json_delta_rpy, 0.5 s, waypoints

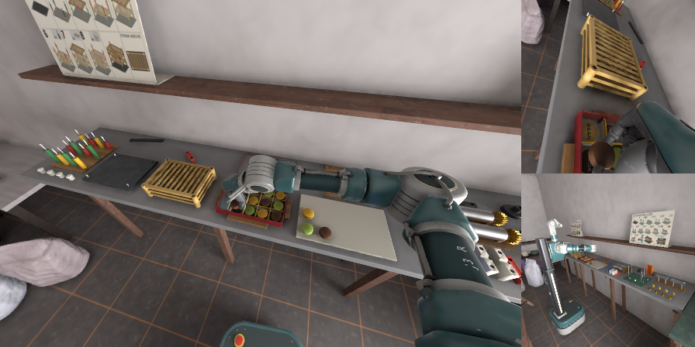R 457 144 53, -1 -1 -100, 55 83 -1, 16, tips 15 26 124, 15 69 125, 6 45 66, -10 42 59, -22 41 53. Base. Head 9 46. Camera 133 10 542, 69 10 -72, 15 -99 0

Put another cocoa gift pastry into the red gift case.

{"arm": {"position": {"x": 1.7, "y": -0.2, "z": -11.9}, "rotation": {"roll": 0.0, "pitch": 0.1, "yaw": 0.5}, "grip": 0.01, "thumb": {"thumb_x": 1.0, "thumb_y": 4.5, "thumb_z": -1.0}, "index": {"index_x": 1.2, "index_y": -5.8, "index_z": -1.2}, "middle": {"middle_x": 0.0, "middle_y": -0.5, "middle_z": 0.5}, "ring": {"ring_x": -0.1, "ring_y": -0.4, "ring_z": 0.4}, "little": {"little_x": 1.0, "little_y": -1.0, "little_z": 1.0}}}
